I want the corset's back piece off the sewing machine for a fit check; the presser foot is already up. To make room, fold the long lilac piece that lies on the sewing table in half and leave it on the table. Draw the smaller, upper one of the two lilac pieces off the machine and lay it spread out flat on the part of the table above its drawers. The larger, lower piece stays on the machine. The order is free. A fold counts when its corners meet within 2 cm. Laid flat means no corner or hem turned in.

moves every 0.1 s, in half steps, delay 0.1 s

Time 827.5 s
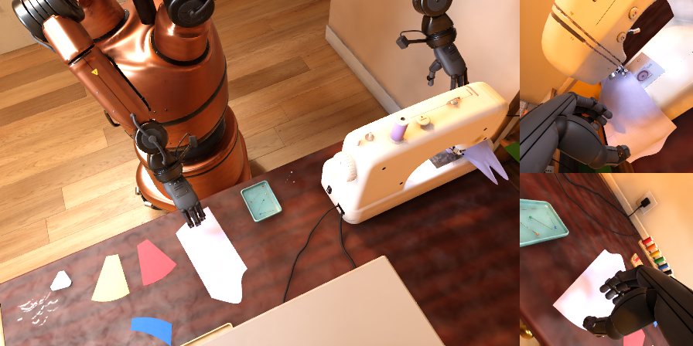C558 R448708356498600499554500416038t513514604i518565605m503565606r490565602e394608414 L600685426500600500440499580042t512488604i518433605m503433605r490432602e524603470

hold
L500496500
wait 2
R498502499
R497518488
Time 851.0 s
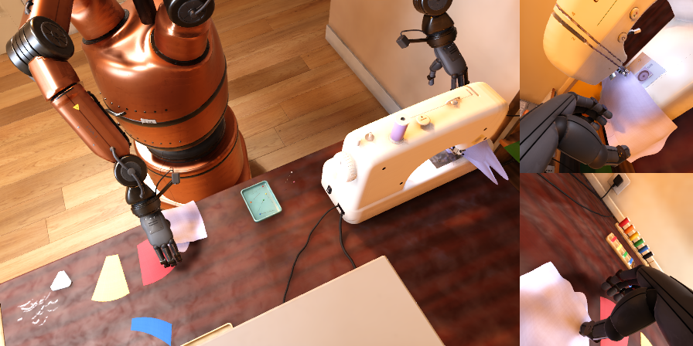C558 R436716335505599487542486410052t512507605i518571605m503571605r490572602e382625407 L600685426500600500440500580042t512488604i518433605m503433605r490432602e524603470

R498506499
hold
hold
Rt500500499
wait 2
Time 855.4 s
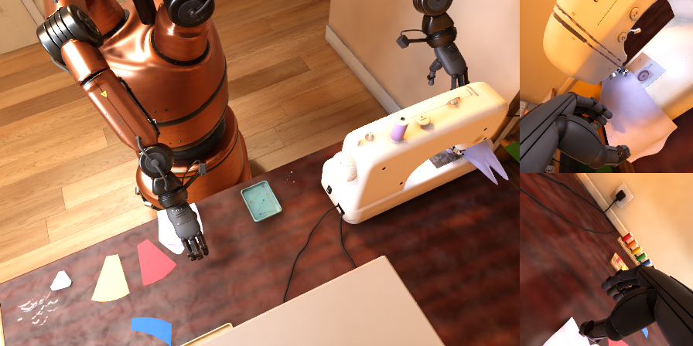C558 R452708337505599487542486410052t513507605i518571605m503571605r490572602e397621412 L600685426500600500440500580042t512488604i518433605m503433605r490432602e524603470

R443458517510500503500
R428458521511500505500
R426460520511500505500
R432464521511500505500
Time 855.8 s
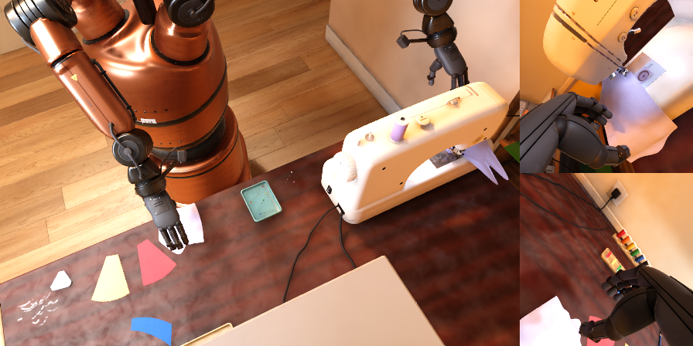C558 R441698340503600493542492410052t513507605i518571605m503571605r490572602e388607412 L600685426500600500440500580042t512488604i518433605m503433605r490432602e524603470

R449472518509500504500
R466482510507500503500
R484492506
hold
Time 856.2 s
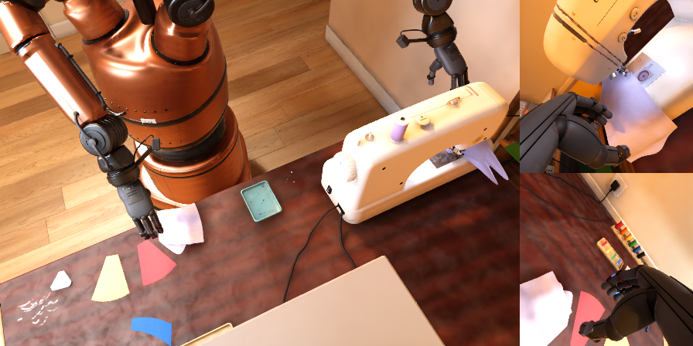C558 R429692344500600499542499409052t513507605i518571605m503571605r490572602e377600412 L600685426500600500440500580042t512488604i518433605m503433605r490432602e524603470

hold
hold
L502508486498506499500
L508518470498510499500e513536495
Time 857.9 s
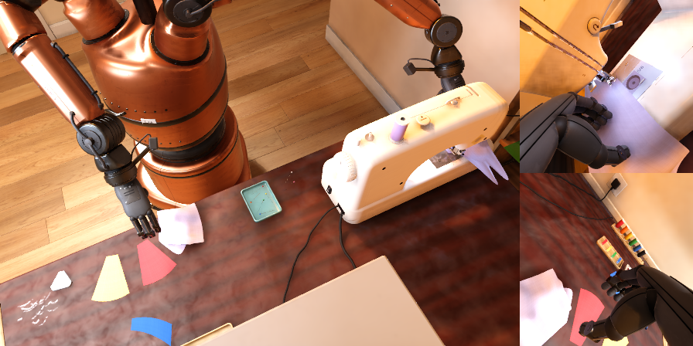C558 R429692344500600500542500409052t513507605i518571605m503571605r490572602e376600412 L604698413500600499453501588042t512488604i518433605m503433605r490432602e529623463

L500506500
hold
hold
hold
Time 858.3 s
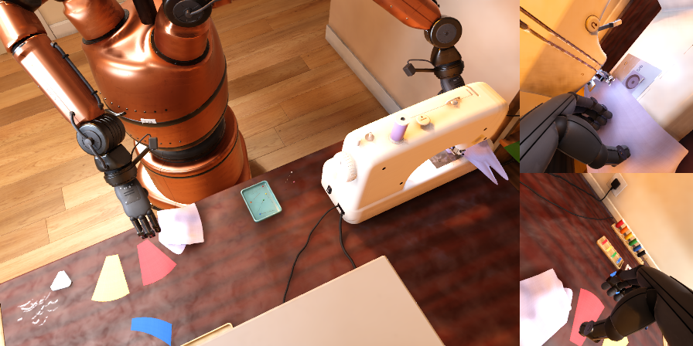C558 R429692344500600500542500409052t513507605i518571605m503571605r490572602e376600412 L604698413500600499453501588042t512488604i518433605m503433605r490432602e529623463

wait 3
Lt500494500i500505500m500504500r500505500
hold
Lm500504500r500505500
Lt501495500i500505500m500504500r500505500
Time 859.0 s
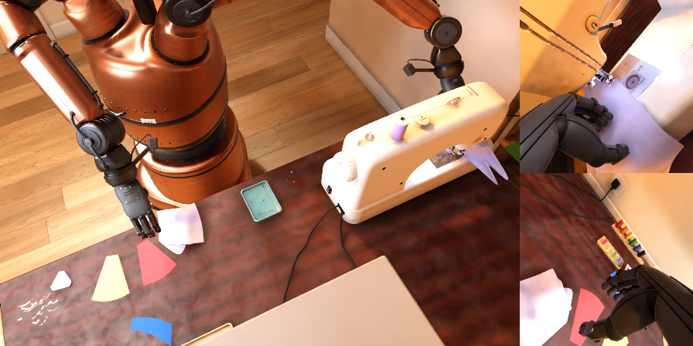C558 R429692344500600500542500409052t513507605i518571605m503571605r490572602e376600412 L604698413500600499453501588036t512485604i518436605m503437605r490436602e529623463

Li500505500m500504500r500505500
Lm500504500r500505500
Lt500495500i500505500m500504500r500505500
L501502498i500505500m500504500r500505500
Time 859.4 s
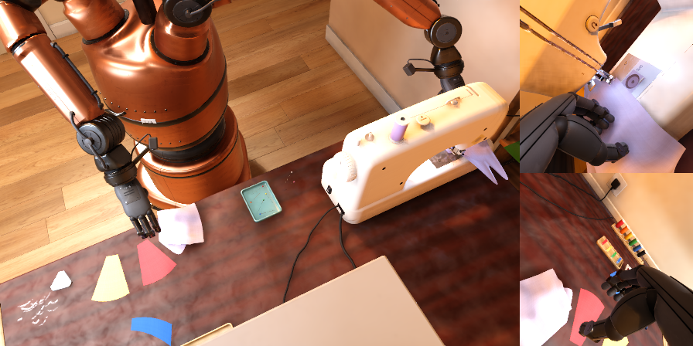C558 R429692344500600500542500409052t513507605i518571605m503571605r490572602e376600412 L604698413500600499453501588031t512484605i518441605m504441605r490442602e529623463

Lt500499500i500505500m500504500r500505500
Li500505500m500504500r500506500
Li500505500m500504500r500506500
Li500505500m500504500r500506500
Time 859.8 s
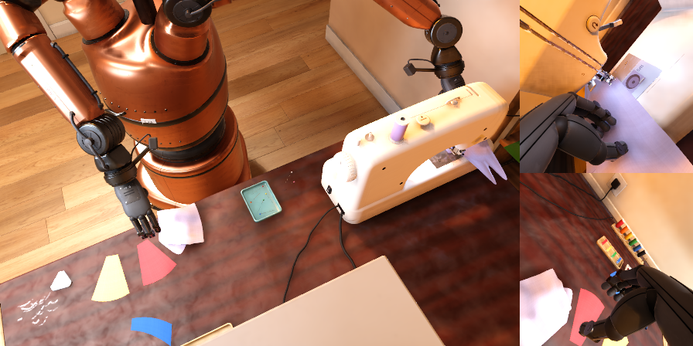C558 R429692344500600500542500409052t513507605i518571605m503571605r490572602e376600412 L604698413500600499453501588024t512483605i518447605m504446605r490449602e529623463

Li500505500m500504500r500506500
Li500506500m500504500r500506500
Li500506500m500504501r500506500
R500498500 Li500507499m500504500r500506500
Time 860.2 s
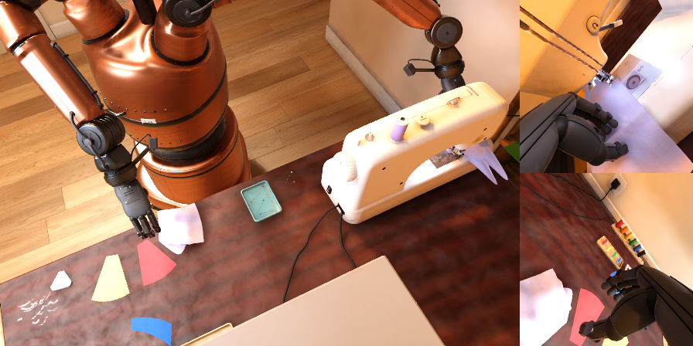C558 R429692344500600500542500409052t513507605i518571605m503571605r490572602e376600412 L604698412500600499453501588020t512484605i518451606m504451605r489456603e529623462

Li500508499m500505500r500505499
Li500508498m500506500
Lm500505500
Li500504499m500506500r500501500
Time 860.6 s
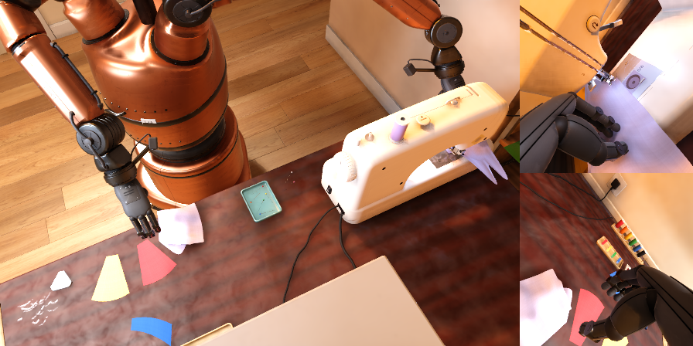C558 R429692344500600500542500409052t513507605i518571605m503571605r490572602e376600412 L604698412500600499453501588013t512483605i518459605m504456606r489461602e529623463

Lt500493499i499500500m500502499
Lt501488498i499502499m500502498
Lt501483497i499506498m500504498
Lt501485497i499506497
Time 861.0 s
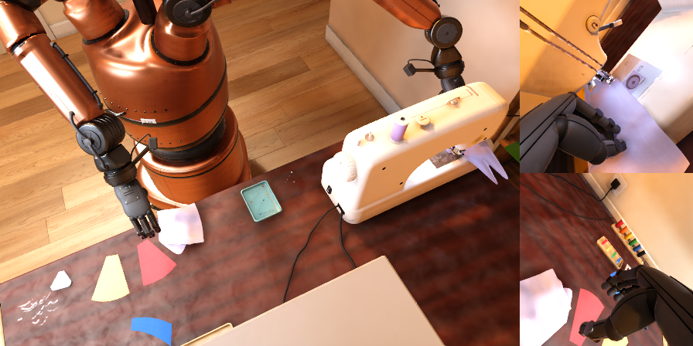C558 R429692344500600500542500409052t513507605i518571605m503571605r490572602e376600412 L604698412500600499453501588004t512478604i517462604m503460604r489462602e530623463

hold
Li499506497m500502499
Li500507497
hold
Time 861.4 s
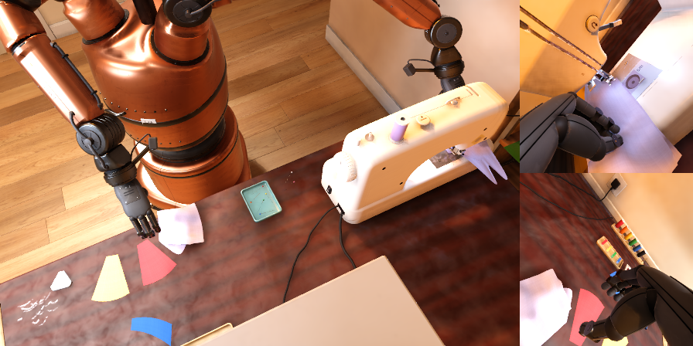C558 R429692344500600500542500409052t513507605i518571605m503571605r490572602e376600412 L604698413500600499453501588000t512473603i517460604m503463604r489462602e530623463

Lt502491498
hold
hold
Lm501502500
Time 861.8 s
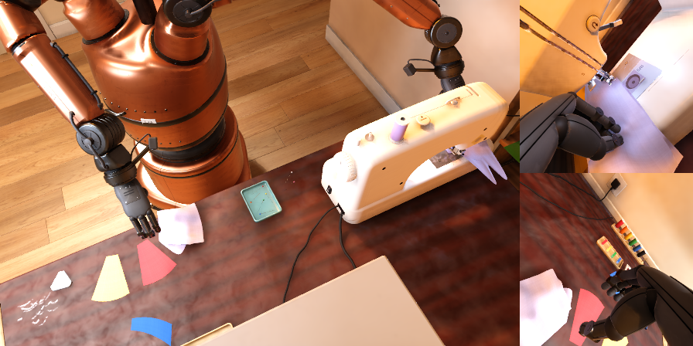C558 R429692344500600500542500409052t513507605i518571605m503571605r490572602e376600412 L604698413500600499453501588000t513473604i518461605m503463604r489462602e530623463

Li499508497
hold
Lt501490497m500503499
Li497507497
hold
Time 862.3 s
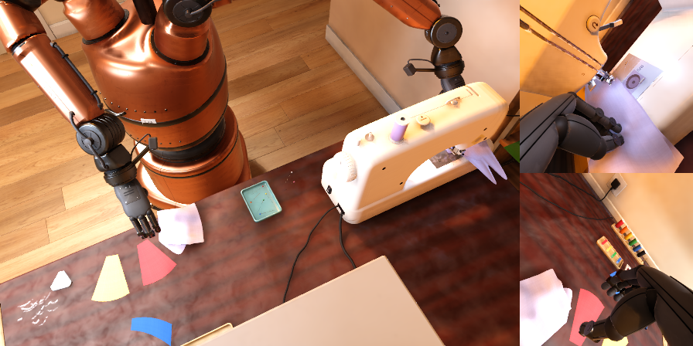C558 R429692344500600500542500409052t513507605i518571605m503571605r490572602e376600412 L604698413500600499453501588000t513473604i520462604m504464604r489462602e530623463

L500500500t501489497
L499488502
R500500500 L497474505
L496464509
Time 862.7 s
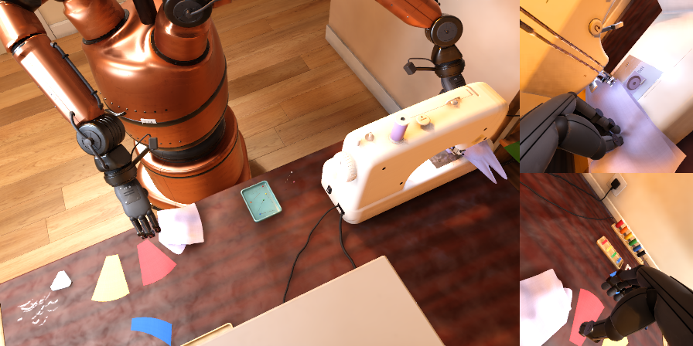C558 R429692344500600500542500409052t513507605i518571605m503571605r490572602e376600412 L604697413500600499453501588000t512473604i517461604m504464604r489462602e529622463

L494462513
L492466516
L492470521
L494480517
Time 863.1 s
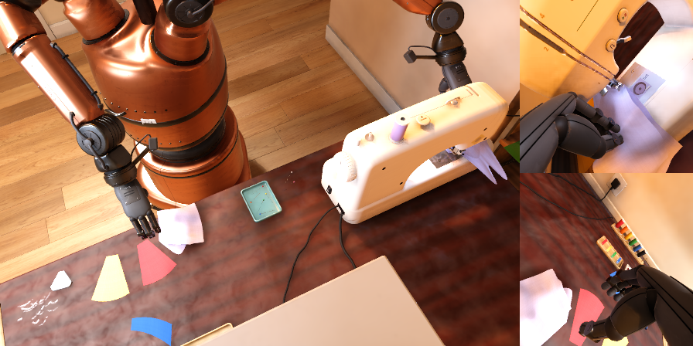C558 R429692344500600500542500409052t513507605i518571605m503571605r490572602e376600412 L603689415500600499453501588000t513471604i517460605m504464605r489462602e528616466

hold
hold
L501500498
hold
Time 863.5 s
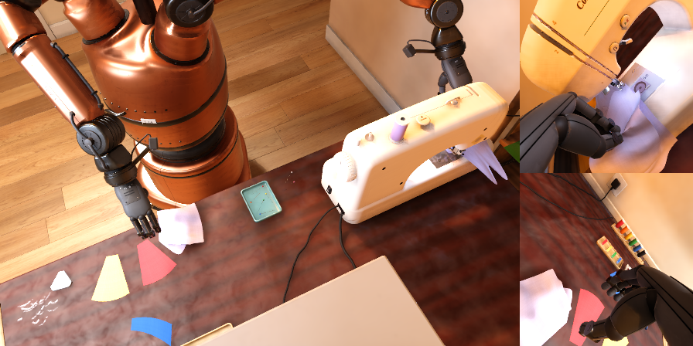C558 R429692344500600500542500409052t513507605i518571605m503571605r490572602e376600412 L602688417500600499453501588000t513471604i517461604m504464605r489462602e527613468

hold
hold
hold
hold
L490486515
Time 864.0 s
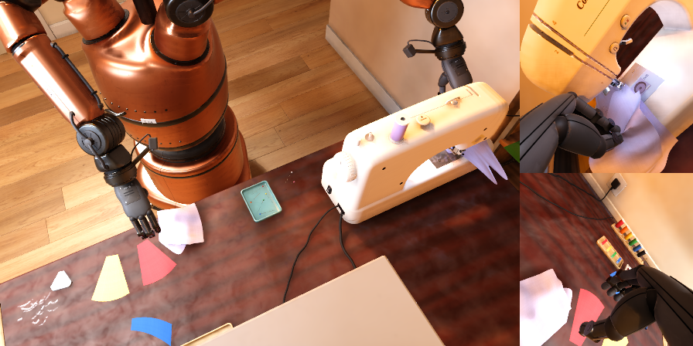C558 R429692344500600500542500409052t513507605i518571605m503571605r490572602e376600412 L602688416500600499453501588000t513471604i517461604m504464605r489462602e527613467

L483470532
L478460541
L474458541
L467458535
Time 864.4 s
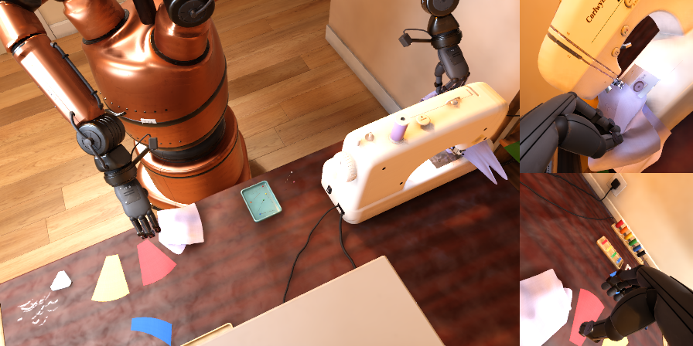C558 R429692344500600500542500409052t513507605i518571605m503571605r490572602e376600412 L599682422500600499453501588000t513471604i517461604m504464605r489462602e525607473

L458460527500502500500
L445462509500508500500
L429466490502512501500
L417470474502514501500
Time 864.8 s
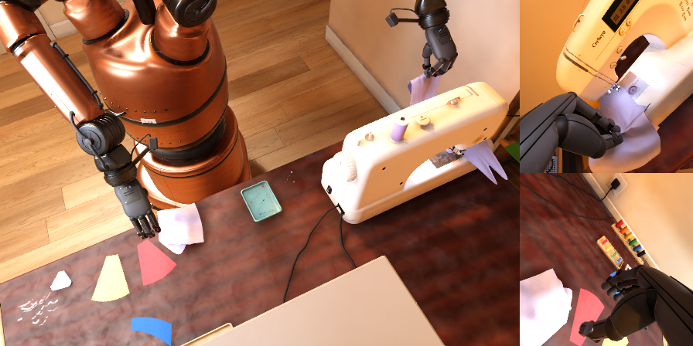C558 R429692344500600500542500409052t513507605i518571605m503571605r490572602e376600412 L590674428501600499455501589000t513471604i517461604m504464605r489462602e518595480

L412472462499516502500
L409474458499516502500e463446493
L409476458502516501500e463448489
L412484458502520501500e470464492
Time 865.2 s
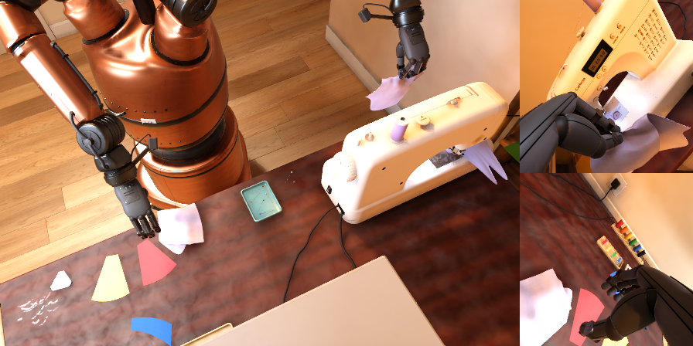C558 R429692344500600500542500409052t513507605i518571605m503571605r490572602e376600412 L571667420500600499465501594000t513471604i517461604m504464605r489462602e509583481

L417492456499526502500
L418498454499530502500
L417500451500534500500
L415502450500536500500
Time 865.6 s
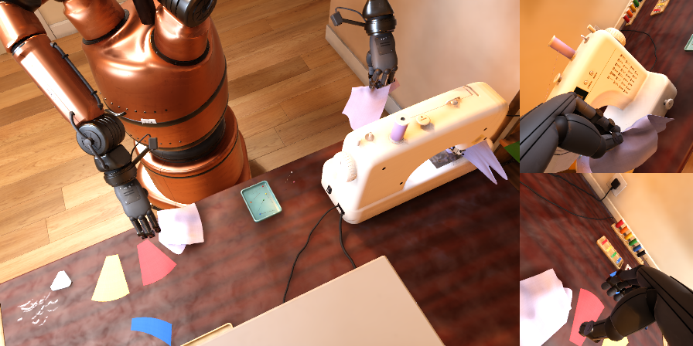C558 R429692344500600500542500409052t513507605i518571605m503571605r490572602e376600412 L552665410500600500483500599000t513471604i517462604m504464605r489462602e504577480

L415504450499536502500
L415506450501536503500
L414504448500536500500
L414504448500536500500
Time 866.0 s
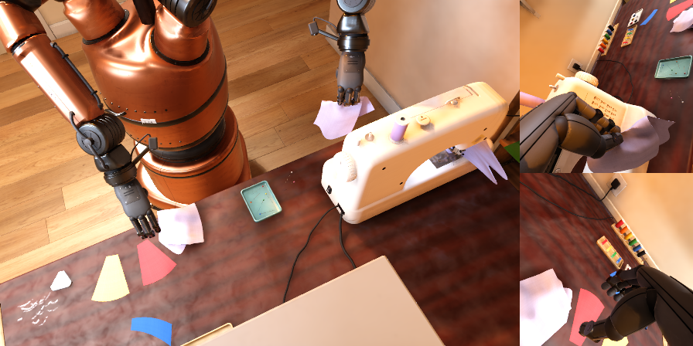C558 R429692344500600500542500409052t513507605i518571605m503571605r490572602e376600412 L533666399500600500511500599000t513470604i517464603m504464605r489462602e505576477

L417504447500536500500
L421506442500534500500
L424506437500532500500
L425506430499532502500
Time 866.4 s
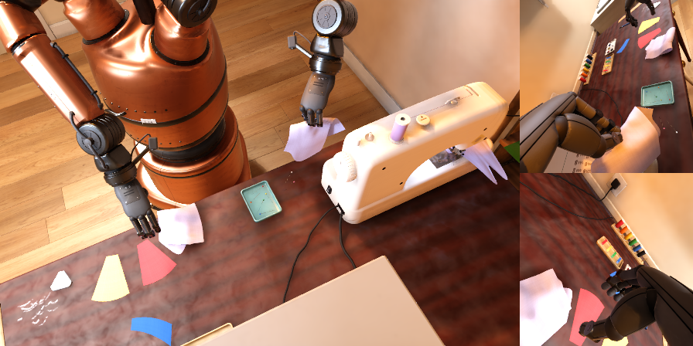C558 R429692344500600500542500409052t513507605i518571605m503571605r490572602e376600413 L515667387501600500537500593000t513470604i517463604m504464605r489462602e508577468

L426506427499530502500e514510425
L429508426500530500500
L430508424500530500500
L431508422500530500500
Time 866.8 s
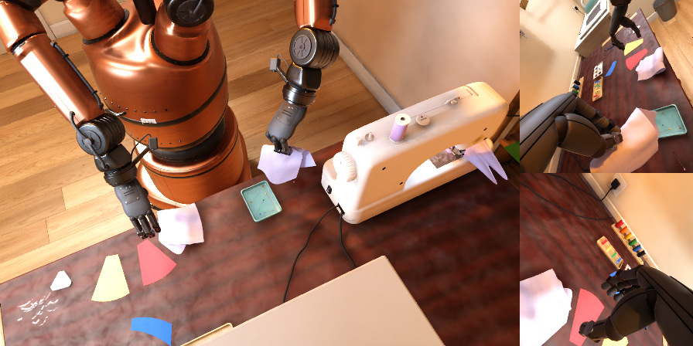C558 R429692344500600500542500409052t513507605i518571605m503571605r490572602e376600412 L499669371500600500558500581000t513470604i517463604m504464605r489462602e511579452

L433508423498530499500
L437508423498532499500
L445510425500532500500
L459514423500526500500
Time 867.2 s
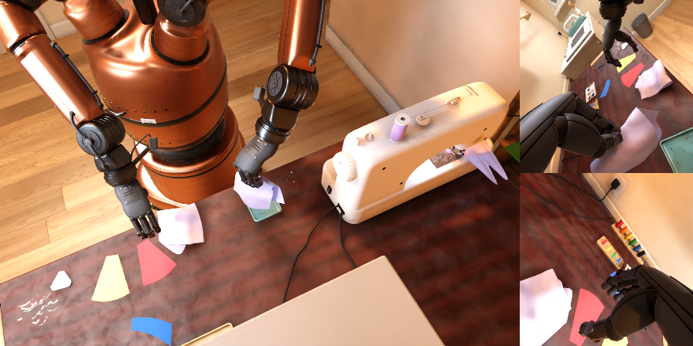C558 R429692344500600500542500409052t513507605i518571605m503571605r490572602e376600412 L484671354500600500576500565000t513470604i517463604m504464605r489462602e513587434

L476516420500520500500
L492520421500518500500
R502500501 L502524421497518501500e485566426
R515506505 L508528428497516501500
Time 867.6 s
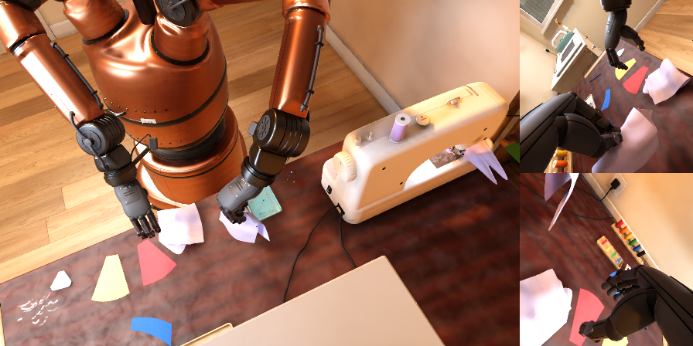C558 R429692344500600500542500409052t513507605i518571605m503571605r490572602e376600412 L479675337500600501586499551000t513470604i517463604m504464605r489462602e512600417

R531512510500502500500 L508532442498512499500
R550518515500504500500 L508544469e495560469
R565524518500506500500 L509550491500502500500e505552489
R576528521500506500500 L523542507
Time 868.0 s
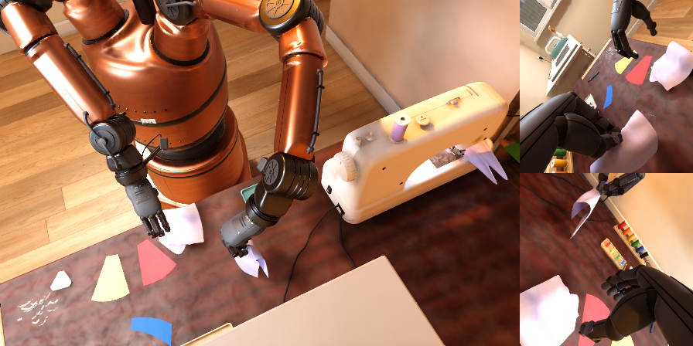C558 R435695345500600500541500409052t513507605i518571605m503571605r490572602e383601413 L480683324500600500590500543000t513470604i517463604m504464605r489462602e509614405

R579528520500506500500 L534532516
R573528519500508500500 L543526521
R562524519 L545524522
R547518514500504500500 L541520520
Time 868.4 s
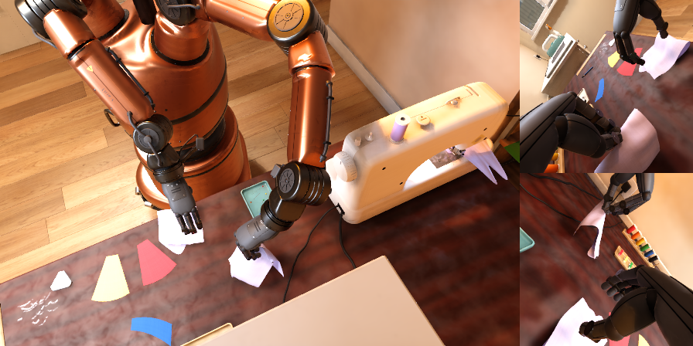C558 R451701350500600500536500407052t513507605i518571605m503571605r490572602e397608415 L487691327500600500591500542000t513470604i517463604m504464605r489462602e512620407

R530510508 L534516516
R513504504 L519508511
L505502504
hold
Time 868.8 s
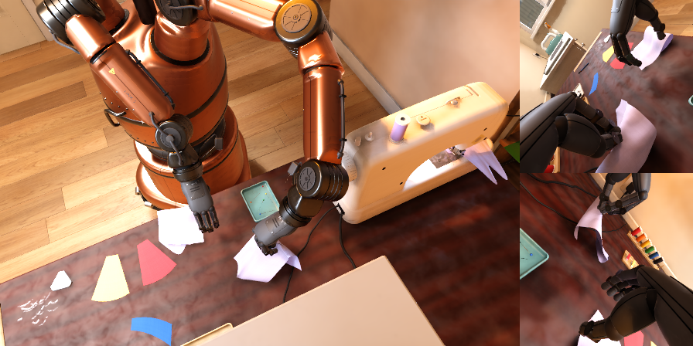C558 R459704352500600500534500406052t513507605i518571605m503571605r490572602e402612416 L494695331499600500591500542000t513470604i517463604m504464605r489462602e514623410

hold
hold
L500498500
hold
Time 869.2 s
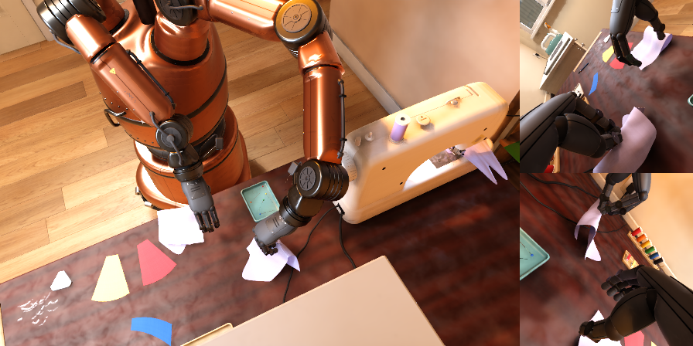C558 R459704352500600500534500406052t513507605i518571605m503571605r490572602e402612416 L494695331500600500591500542000t513470604i517463604m504464605r489462602e514623410

Rt502501500i500502500
Rt520509500i500510499m500507501r499502500
Rt540531491i502530492m500522501r499510499
Rt544551477i504539483m500539494r498529495
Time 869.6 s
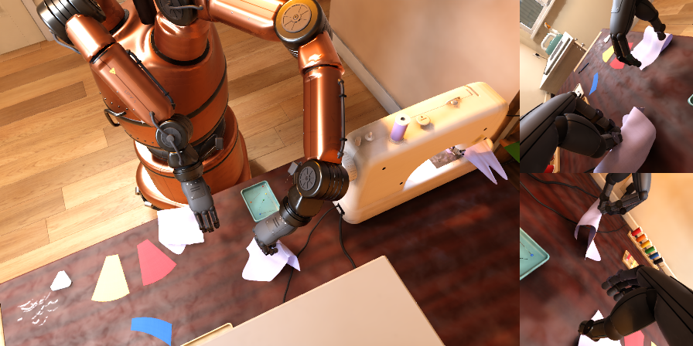C558 R459704352500600500534500406052t518509605i518574605m503573606r490573602e402612416 L494695331500600500591500542000t513470604i517463604m504464605r489462602e514623410

Rt524562464i504534481m500543484r496543483
Rt496555464m500531484r497536482
Rt486534477
Rt492512492r499506494
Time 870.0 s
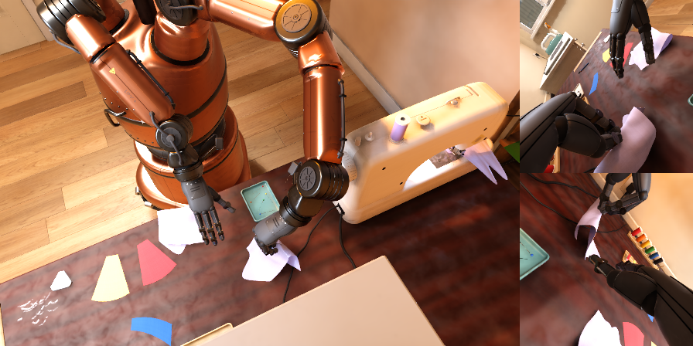C558 R459704352500600500534500406033t562572572i522615587m503619594r486614590e402612416 L494695331500600500591500542000t513470604i517463604m504464605r489462602e514623410

Rt497499504i501496504m500486509r500497502
Rt494492510i502492507m501441513r502464517
Rt486488514i502481514m501414485r505423504
Rt479486511m501429455r506419466
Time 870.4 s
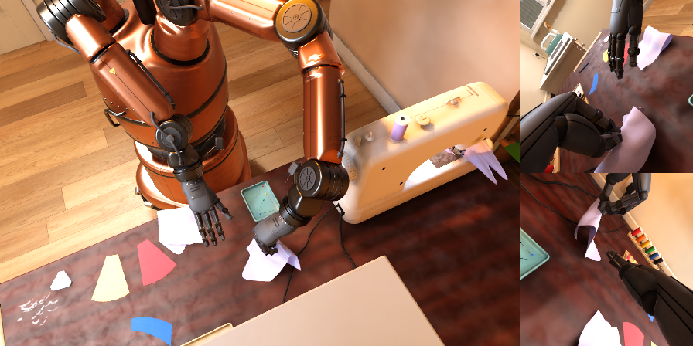C558 R459704352500600500534500406014t550582568i523613589m503604603r486611591e402612416 L494695331500600500591500542000t513470604i517463604m504464604r489462602e514623410

Rt482489506r504449451
Rt489494501i500492504
Rt496497500
Rt499497501m500500495r500500495
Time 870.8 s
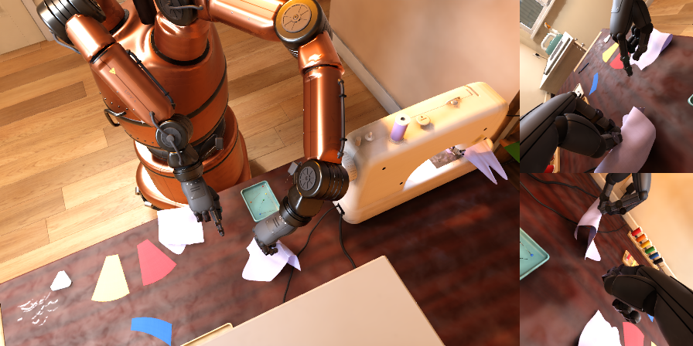C558 R459704352500600500534500406000t528569579i524597600m504533559r492531555e402612416 L494695331500600500591500542000t513470604i517463604m504464604r489462602e514623410

R500498500i500498501m500501496r500501496
Rt500498501e496502500 L500498500e500498500
R500498500t500499500i500499500e494504499 Le499502502
Re493506501 Le498508504
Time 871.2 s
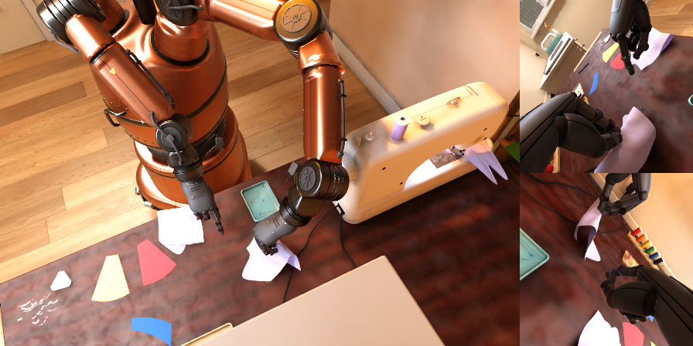C558 R459704352500600500534500406000t527566580i524593602m504534554r492532549e402612416 L494695331500600500591500542000t513470604i517463604m504464604r489462602e514623410

Re490510502 Lm500501499e500510504
R499498502e488512503 Le499512506
Re488512503 L499496502e499512506
Re489514504 Li500502499m500497500r500496500e499514506
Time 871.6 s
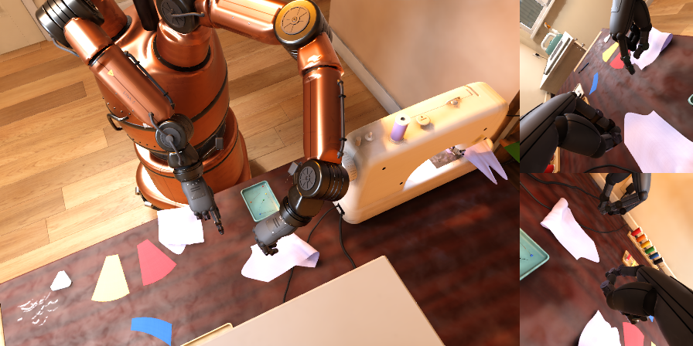C558 R459704352500600500534500406000t527565579i524592602m504534554r492532549e400614416 L494695330500600500591500542000t512470603i517463604m504465604r489462602e514625410

Re489516504 Le497516505
Re488518503 Le498518504
Re488516503 Lt501494498i500502499m500499500e496516503
Re492514503 Lt501500500i500498501m500498501e496512503
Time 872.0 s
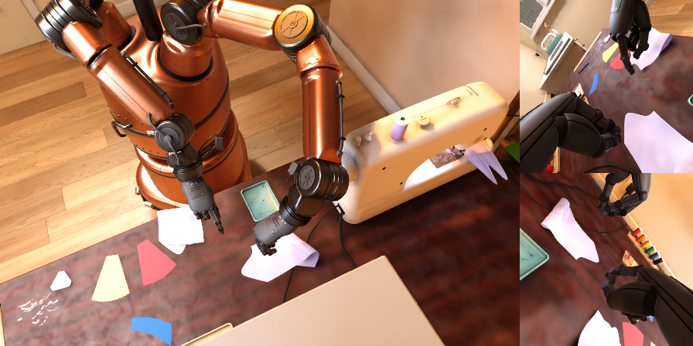C558 R459704352500600500535500406000t527565579i524592602m504534554r492532549e398618417 L494695331500600500591500542000t512469603i517463604m504462604r489459602e514629412

R500500500e495510502 L500500500e497510501
R500502500e497508501 Lt501500500e499508502
Re497504501 Lm500499500
Lt501496499i500503499m500500499
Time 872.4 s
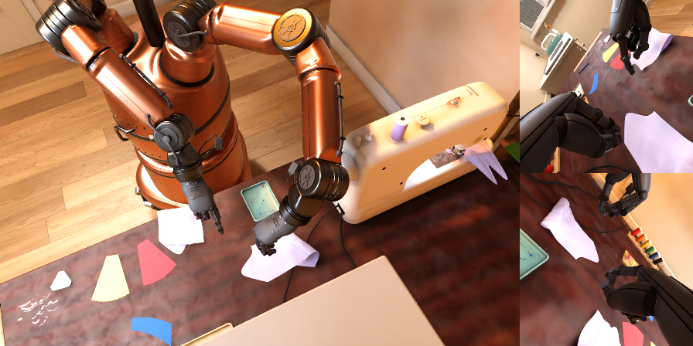C558 R459704352500600500534500406000t527565579i524592602m504534554r492532549e396620417 L494695331500600500591500542000t513470604i517460605m504460605r489458602e513631412

Lt501492498i500505498m500502499
hold
Lt501500500i499500500m500499501
R501500498498500499500 Lt501501500i499500500
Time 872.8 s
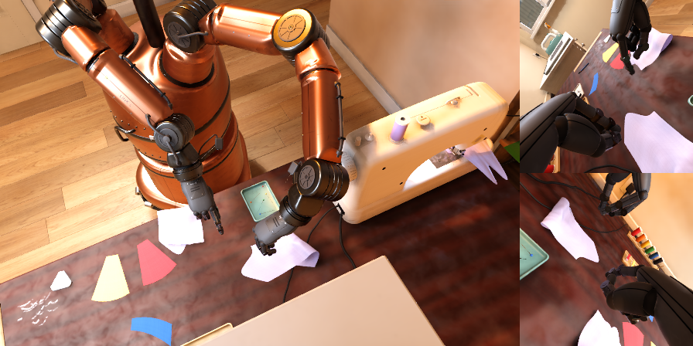C558 R459704352500600500534500406000t527565579i524592602m504534554r492532549e396620417 L494695331500600500591500542000t512468603i518461604m504461604r489458602e513631412

R509510486493496501500
R520522472488490503500
R529534454482484505500 Lt501496499i500503499m500501499
R534542443478480505500 Lt501492498i500505498m500502499
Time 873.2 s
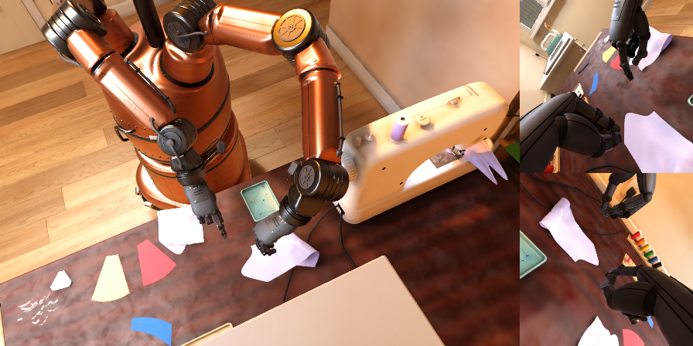C558 R461706348499600495538496408000t527565579i524592602m504534554r492532549e399624417 L494695331500600500591500542000t513470603i517460605m504460605r489458602e513631412

R532540447478480505500 Lm500502499
R527534458480484504500 Lt501500500i500501500m500499500
R518528471488490501500 Lt501501500
R512526484
